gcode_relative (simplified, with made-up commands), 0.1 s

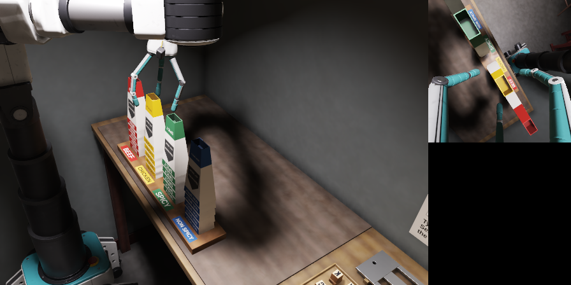R 355 -159 1089, -17 1 -98, -48 87 9, 107, tips 0 -60 200, 52 30 200, -52 30 200. Base. Camera -37 -1039 1616, 46 67 -58, 84 -55 3

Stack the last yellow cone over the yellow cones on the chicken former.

G91 G1 X0.2 Y0.3 Z16.7 A0.0 B0.0 C0.0 S108.6
